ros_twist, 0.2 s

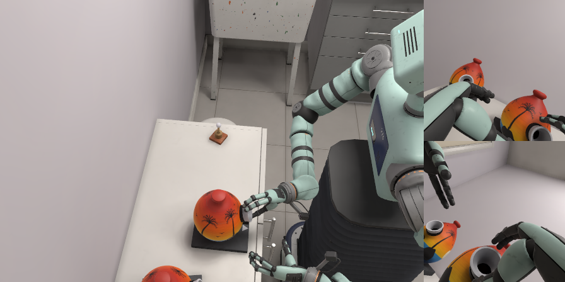R 425 158 119, 80 47 -38, 32 21 92, 60, tips 13 3 105, 17 75 105, 3 75 105. L 373 283 148, 50 -83 -26, -87 -48 -11, 81, tips 13 10 103, 18 -89 104, 3 -89 105. Base. Camera 476 755 1188, 6 -62 -78, -100 -10 0

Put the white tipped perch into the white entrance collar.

right_twist: {linear: {x: -0.039, y: -0.020, z: 0.045}, angular: {x: 0.00, y: 0.00, z: 0.00}}
right_gripper: {position: 0.061}
right_thumb: {thumb_x: 0.000, thumb_y: 0.000, thumb_z: 0.000}
right_index: {index_x: 0.000, index_y: 0.000, index_z: 0.000}
right_middle: {middle_x: 0.000, middle_y: 0.000, middle_z: 0.000}
left_twist: {linear: {x: 0.000, y: 0.000, z: 0.000}, angular: {x: 0.00, y: 0.00, z: 0.00}}
left_gripper: {position: 0.081}
left_thumb: {thumb_x: 0.000, thumb_y: 0.000, thumb_z: 0.000}
left_index: {index_x: 0.000, index_y: 0.000, index_z: 0.000}
left_middle: {middle_x: 0.000, middle_y: 0.000, middle_z: 0.000}
cmd_vel: {linear: {x: 0.000, y: 0.000}, angular: {z: 0.00}}
